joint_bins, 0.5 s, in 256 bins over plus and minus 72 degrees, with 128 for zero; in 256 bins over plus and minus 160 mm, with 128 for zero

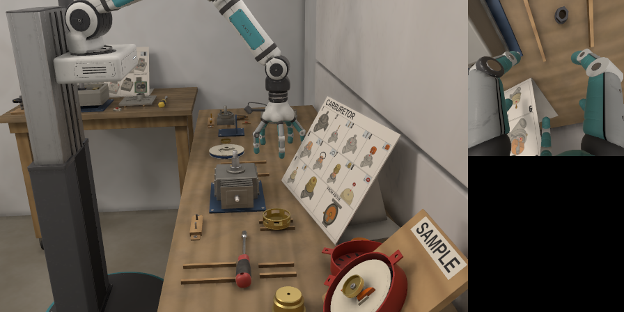R joints 13 60 83 0 36 -31, 647 -131 945, 0 0 -100, 95 31 0, 135, tips 0 -75 147, 72 -24 147, 44 61 147, -44 61 147, -72 -23 147. Torso joints 888. Base. Camera 481 -1604 1446, 1 94 -34, 100 -3 -4

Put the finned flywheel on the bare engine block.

128 128 128 128 128 128 218 128 128 128 128 128 128 128 128 128 127 128 128 128 128 128 128 127 123 128
